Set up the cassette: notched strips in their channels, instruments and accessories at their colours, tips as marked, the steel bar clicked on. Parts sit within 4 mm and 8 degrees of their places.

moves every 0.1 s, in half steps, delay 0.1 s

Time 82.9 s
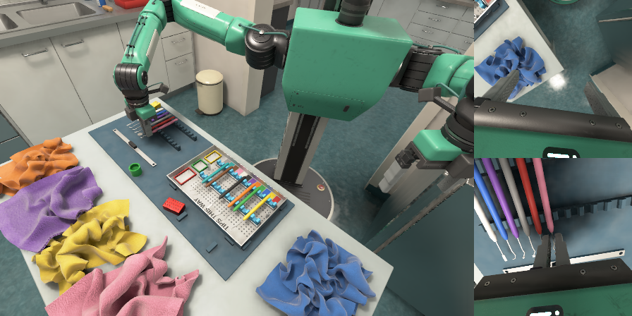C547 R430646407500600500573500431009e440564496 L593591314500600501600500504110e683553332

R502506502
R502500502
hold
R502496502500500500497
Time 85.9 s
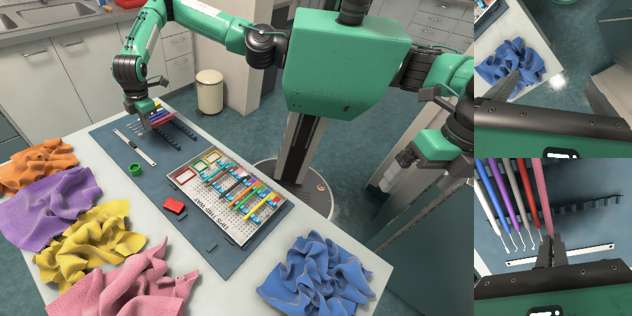C547 R432638405500600500573500431005e440564496 L594591314500600501600500504110e683553332

R561498435
R571498427
R575498424
R573496425
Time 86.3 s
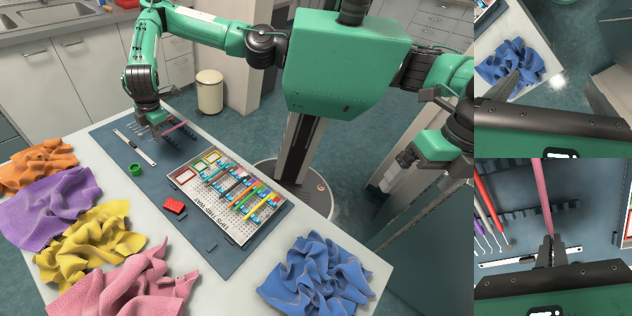C547 R445639391500600501573500431005e434571484 L593591314501600501600499504110e683553332

R573496425
R573498425
R573498425e486556389
R571498425e493548391
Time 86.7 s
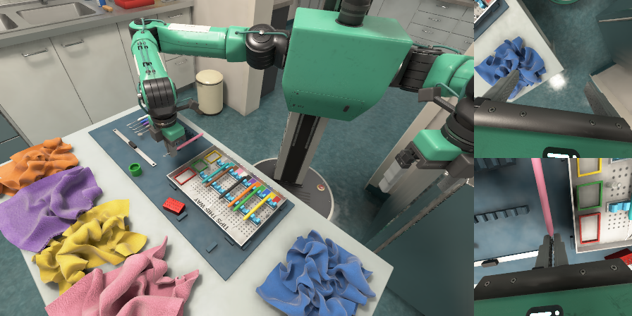C547 R460638374500600500573500431005e428583464 L593591314501600501600499504110e683553332

R573496425e500544388
R575498424e509544382
R573498425e518540382
R571500427e523534389
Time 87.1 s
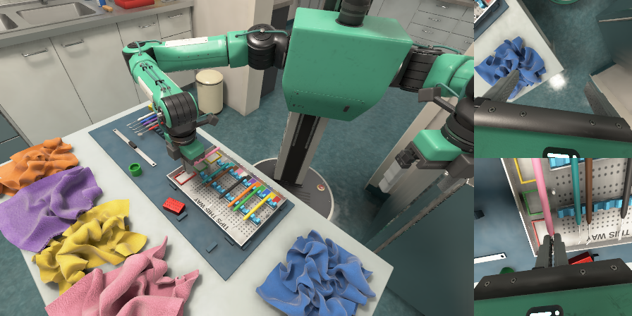C547 R475638358500600501573500431005e428592441 L594591314501600501600499504110e683553332

R568502432498498500500
R551510449
R529516470
R514512489
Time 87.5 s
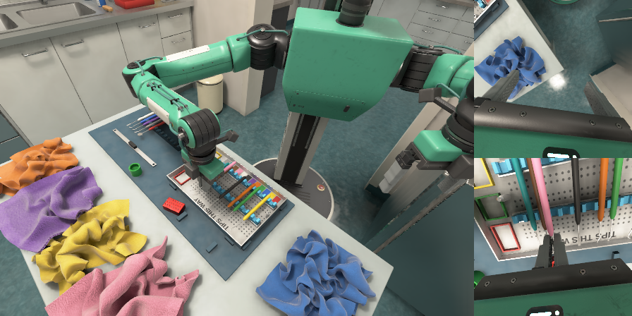C547 R487640345500600500573500432005e433598421 L594591314500600501600500504110e683552332

hold
hold
hold
R500502502
R500508502
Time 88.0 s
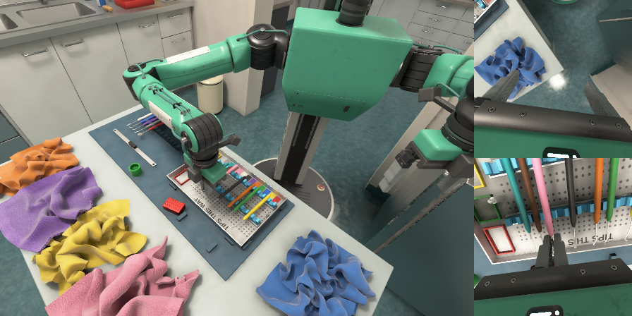C547 R488641344500600500573500432005e434600419 L594591314500600501600500504110e683552332

R500518502
R500524502500500502500
R500520502
R502512502
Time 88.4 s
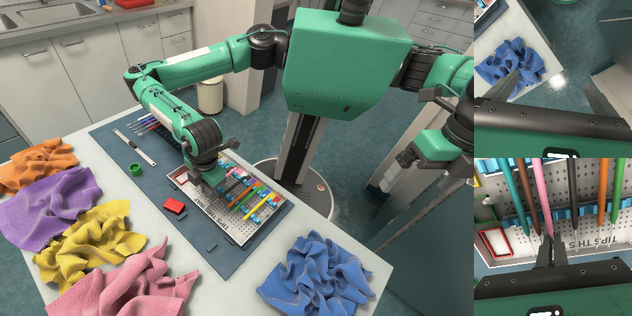C547 R488645344500600500573500432005e434601419 L594591314500600501600500504110e683552332

R502504502
R502500502500500500510
R500498502500502500505
hold
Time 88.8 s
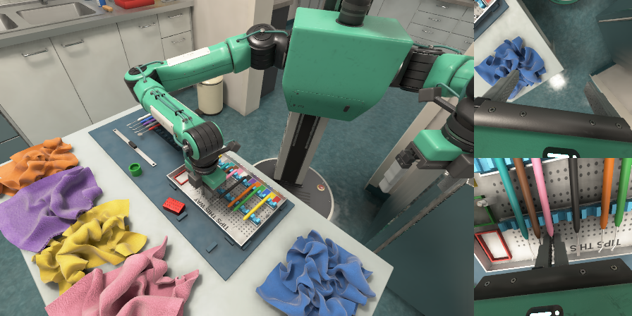C547 R488647344499600500573501432014e434601419 L594591314500600501600500504110e683552332

R502498502498500500500
hold
hold
hold
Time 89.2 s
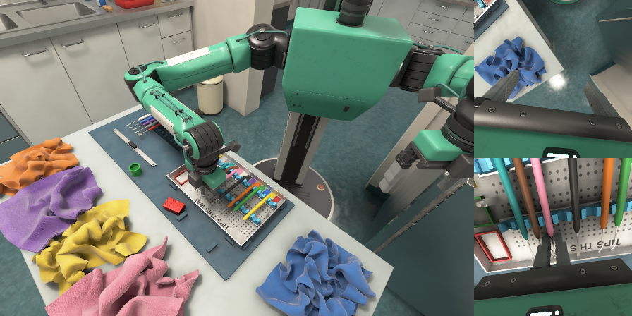C547 R488647344499600499573500432009e434601420 L594591314500600501600500504110e683552332

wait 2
R500480502
R497460505
R480454524
R461462549
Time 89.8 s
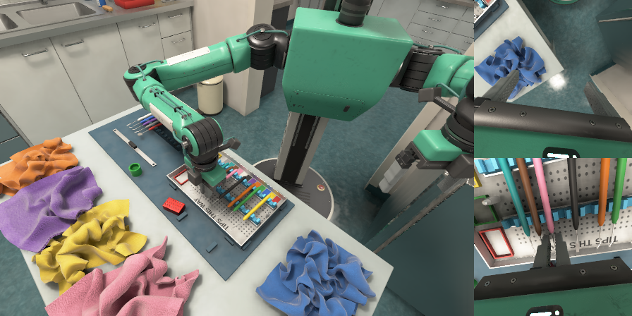C547 R487643344499600499573500432009e434600420 L594591314500600501600500504110e683552332

R442476567
R433490576
R430498579502500500500
R430498579
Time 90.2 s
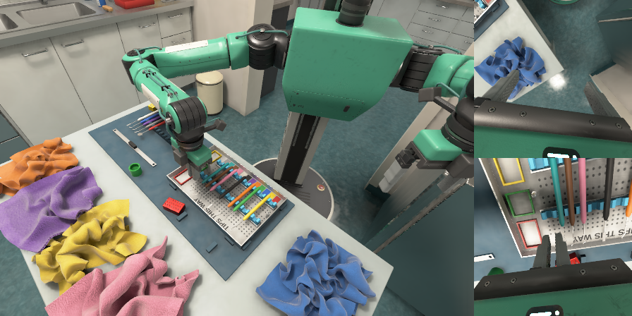C547 R476638357499600499573500432009e429594436 L594591314500600501600500504110e683552332

R428498579
R430498579
R432498579
R430498579
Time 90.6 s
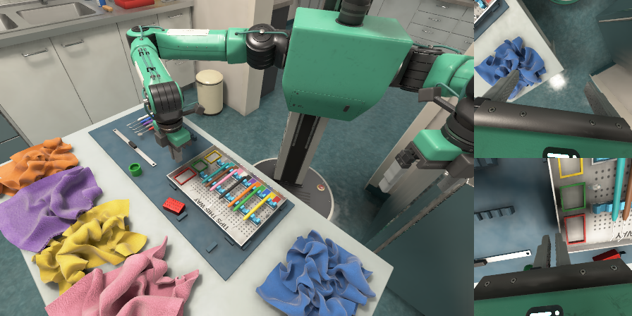C547 R461638373500600500573500432009e428584460 L593591314500600501600500504110e683553332

R432498579
R430498579e528454588
R430498579
R432498579500500498500
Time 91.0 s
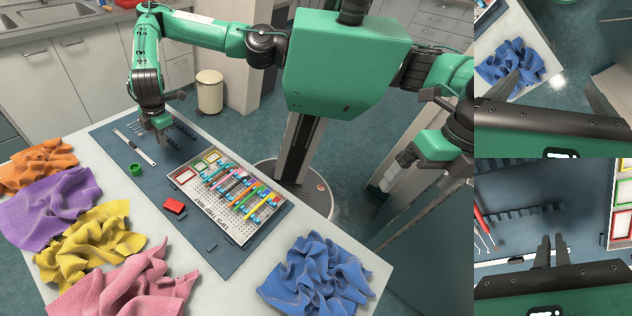C547 R445638390500600500573500432009e433572482 L594591314500600501600500504110e683553332

R432500579
R435502574
R454512554
R474518532
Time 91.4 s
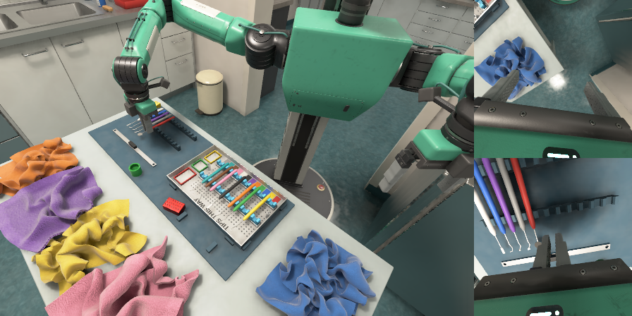C547 R431639406501600500573499432009e440564497 L594591314500600501600500504110e683553332

R489514514
hold
R502498502
hold
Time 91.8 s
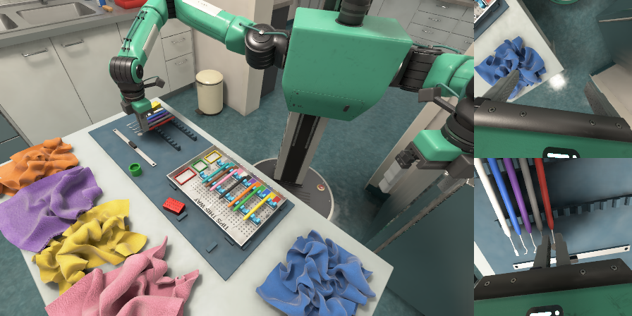C547 R427642410501600500573500432009e442562499 L593591314500600501600499504110e683553332

hold
R502504502
R502512502
R502518502
R502522500
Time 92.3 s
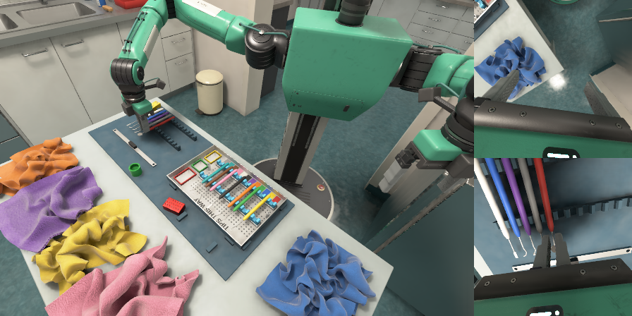C547 R427644410501600500573500432009e442562498 L593591314500600501600500504110e683553332

R502520502
R502514502
hold
hold
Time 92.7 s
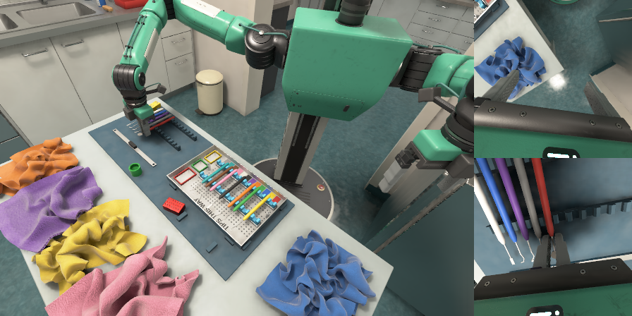C547 R427648410501600500573500432009e441562497 L593591314500600501600500504110e683553332

R502498502500500502497
hold
R502498500500500500497
hold
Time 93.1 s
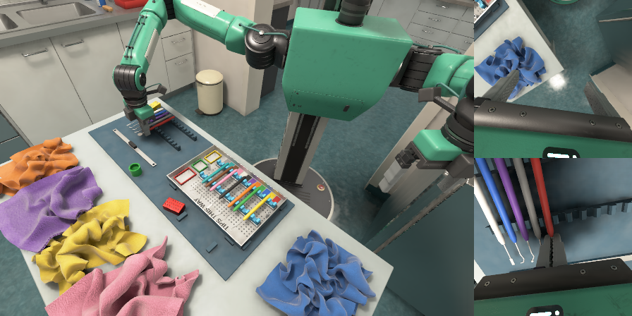C547 R427648410500600500573500432002e441562497 L594591314500600501600500504110e683553332

hold
R502496502500500500506
hold
R502494502
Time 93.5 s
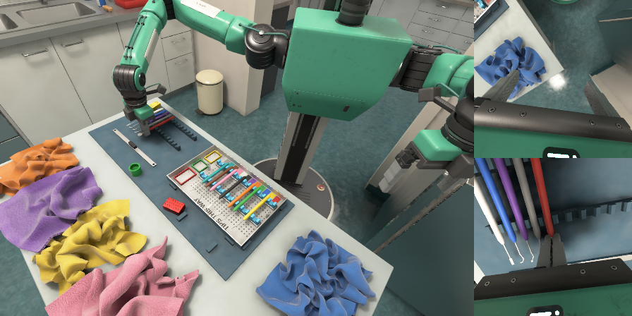C547 R427648410500600500573500432002e441562497 L593591314500600501600500504110e683553332

R502490502
R502482502e501506504
R502476502e501506506
R502470502
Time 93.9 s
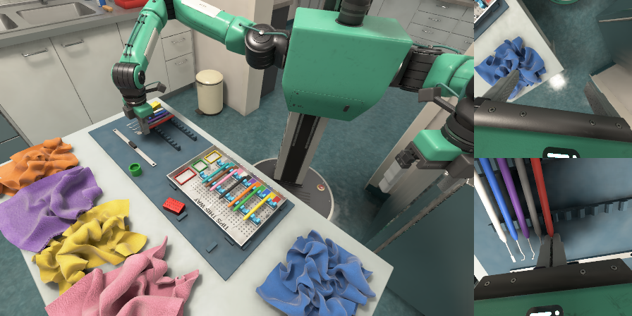C547 R427646410500600500573500432002e441563498 L593591314500600501600500504110e683553332

R502466502
R502468502
R500474502
R500484502
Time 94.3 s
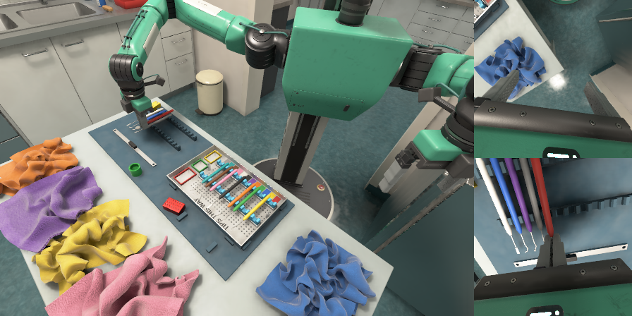C547 R427639410500600500573500432002e442562499 L594591314500600501600499504110e683553332

hold
hold
hold
R518498486
R535498469
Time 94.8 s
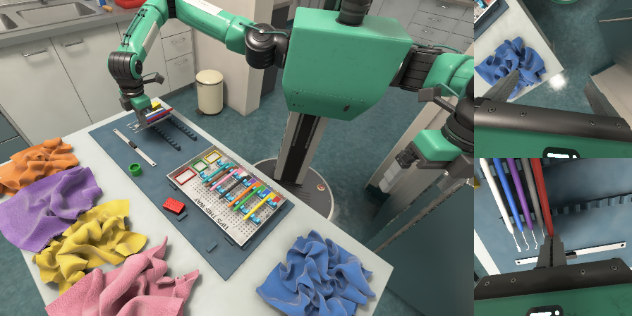C547 R427638410500600500573500432002e442562500 L593591314500600501600499504110e683553332

R555498446
R570498429
R577498424
R580498421
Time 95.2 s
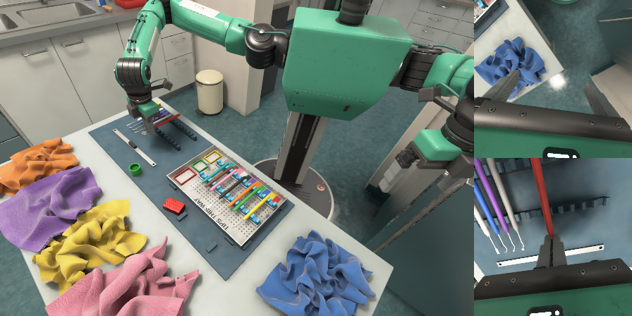C547 R437638400500600501573500432002e437566491 L594591314500600501600499504110e683553332

R582498421
R580498421
R578498421
R578496421
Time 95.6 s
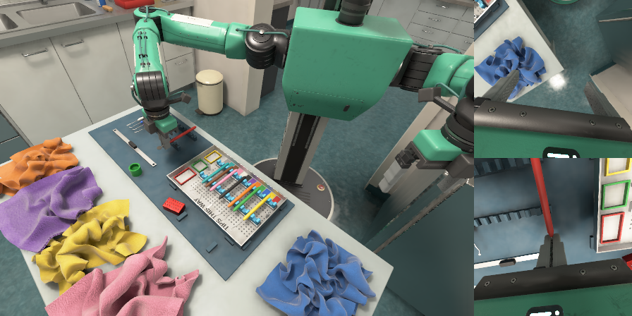C547 R454639383500600501573500432002e430578472 L593591314501600501600499504110e683552332

R580496421
R580498421e499552380
R580498421
R580496421
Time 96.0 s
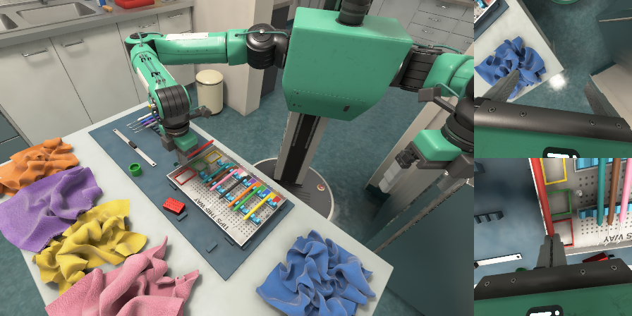C547 R470639365500600500573500432002e428590448 L593591314501600501600499504110e683552332

R580498419
R578498421
R580498421
R580498421
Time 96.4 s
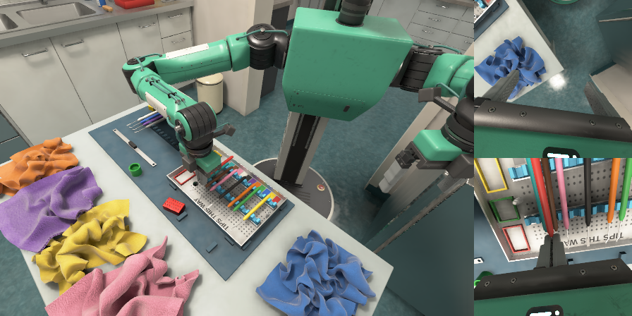C547 R487638348500600501573500432002e433599422 L594591314501600501600499504110e683552332

R580498421e552514392
R578498421
R579498423
R574502428
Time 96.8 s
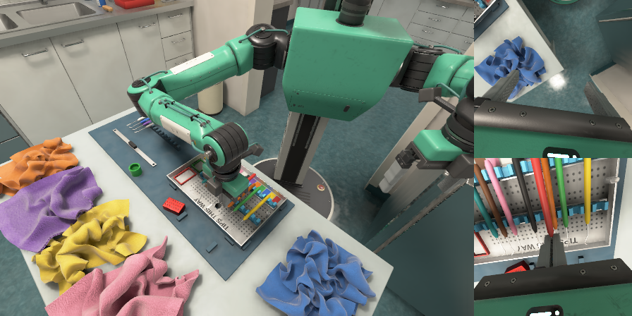C547 R503638331500600501573500432002e444602399 L594591314500600501600499504110e683552332

R554508444
R534516467
R516512487
hold
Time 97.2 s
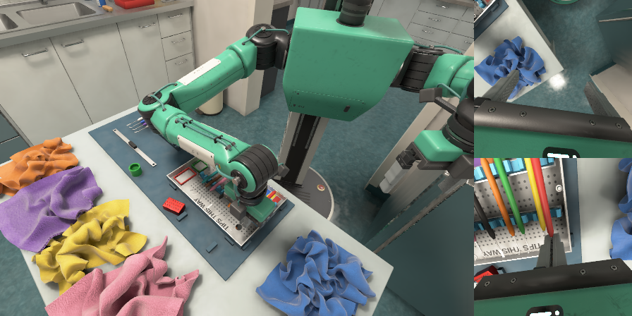C547 R515641319500600501573500432002e454604386 L594591314500600501600500504110e683552332

R500498502
hold
hold
hold
R498498502
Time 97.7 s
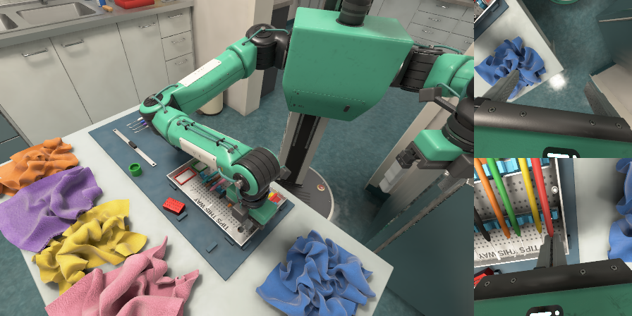C547 R516641318500600500573500432002e454605386 L594591314500600501600500504110e683552332

hold
hold
R500498502
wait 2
R500504502
R500510502500502502500
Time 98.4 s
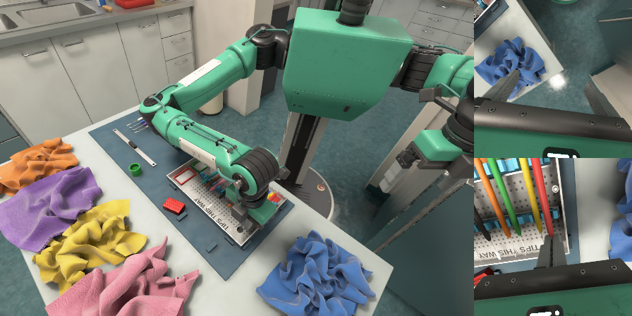C547 R515641318500600500573500432002e454605386 L594591314500600501600500504110e683552332

R500518500
R502522500
R500520502
R501514504
